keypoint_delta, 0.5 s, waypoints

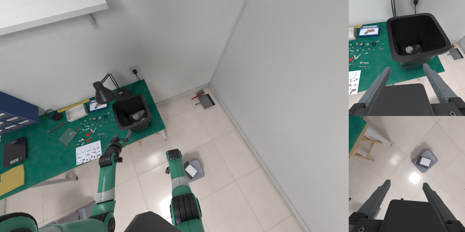R -1 858 28, 0 100 0, 87 0 -50, 80. L -334 761 167, -13 74 66, 96 -7 26, 80. Base. Camera 1820, 0 93 36, 100 0 0

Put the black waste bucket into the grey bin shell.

R500500500 L422452615470500507481499478 B500500500
